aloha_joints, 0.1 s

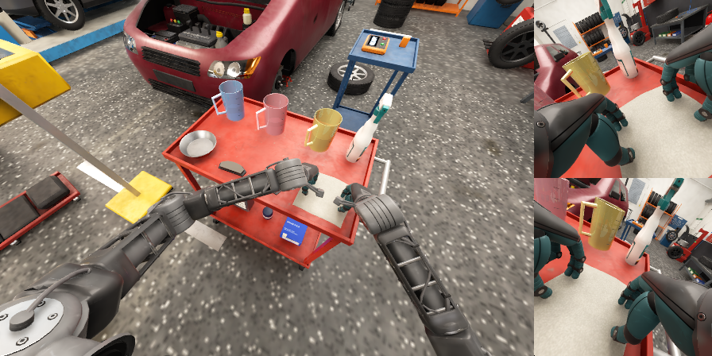R joints 43 30 -50 106 25 -81 58, 578 -87 872, 3 14 -99, 100 -4 2, 40, tips 15 19 124, 24 74 125, 6 74 125, -10 40 66. L joints 43 24 -50 102 24 -80 54, 583 42 872, 2 -16 -99, -100 4 -3, 39, tips 15 -20 124, 24 -74 125, 7 -74 125, -10 -40 66. Torso joints 294. Camera 222 32 1444, 48 24 -84, 45 -89 0
[0.757, 0.411, -0.881, 1.775, 0.420, -1.390, 0.936, 0.41, 0.015, -0.020, 0.124, 0.024, -0.074, 0.125, 0.007, -0.074, 0.125, -0.010, -0.040, 0.066, 0.748, 0.521, -0.878, 1.846, 0.439, -1.414, 1.008, 0.42, 0.015, 0.019, 0.124, 0.024, 0.074, 0.125, 0.006, 0.074, 0.125, -0.010, 0.040, 0.066, 0.294]

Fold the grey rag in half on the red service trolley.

[0.747, 0.410, -0.886, 1.769, 0.409, -1.376, 0.940, 0.41, 0.015, -0.019, 0.124, 0.024, -0.074, 0.125, 0.007, -0.074, 0.125, -0.010, -0.040, 0.067, 0.740, 0.519, -0.883, 1.836, 0.429, -1.399, 1.009, 0.42, 0.015, 0.019, 0.124, 0.024, 0.074, 0.125, 0.006, 0.075, 0.125, -0.010, 0.040, 0.066, 0.294]
